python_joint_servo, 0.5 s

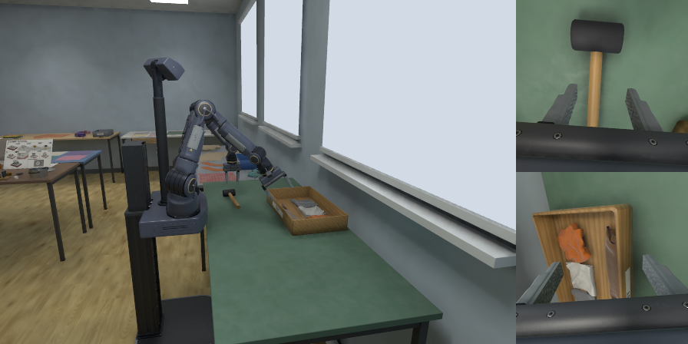R joints -57 42 -66 111 -131 -21 50, 534 -181 212, 54 0 -84, -84 0 -54, 100. L joints 15 18 -12 117 -23 39 -94, 355 370 121, 0 0 -100, 99 10 0, 60. Torso joints 595. Base. Camera 140 -1586 688, 19 95 -25, 98 -19 0
right.servo_j([-0.995, 0.726, -1.157, 1.941, -2.282, -0.366, 0.878])
right.gripper.move(0.100)
left.servo_j([0.266, 0.316, -0.215, 2.036, -0.396, 0.673, -1.638])
left.gripper.move(0.060)
torso.move(0.595)
base.move(0.000, 0.000, 0.000)

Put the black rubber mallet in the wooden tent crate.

right.servo_j([-1.007, 0.663, -1.124, 2.006, -2.254, -0.260, 0.824])
left.servo_j([0.325, 0.368, -0.235, 2.071, -0.406, 0.569, -1.674])
